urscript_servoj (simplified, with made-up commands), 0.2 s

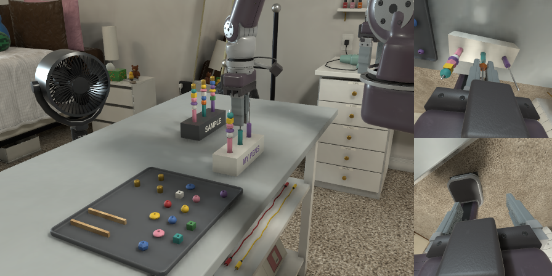R joints 18 2 31 122 0 25 -18, 314 -271 997, 0 0 -100, 0 -100 0, 94. L joints -11 44 14 95 0 28 29, 469 108 896, -1 0 -100, 31 -95 -1, 16. Torso joints 755. Base. Camera -163 826 1206, 68 -65 -35, -69 -72 -1
right: servoj([0.3124, 0.0282, 0.5403, 2.1372, 0.0012, 0.4361, -0.3135])
right: rq_move(0)
left: servoj([-0.1937, 0.7680, 0.2509, 1.6507, 0.0019, 0.4834, 0.5075])
left: rq_move(212)
set_torso([0.755])
set_base([0.000, 0.000, 0.0000])

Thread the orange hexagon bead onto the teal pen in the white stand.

left: servoj([-0.1904, 0.7935, 0.2627, 1.6388, 0.0124, 0.4496, 0.4947])
left: rq_move(172)
set_base([0.000, 0.000, -0.0004])
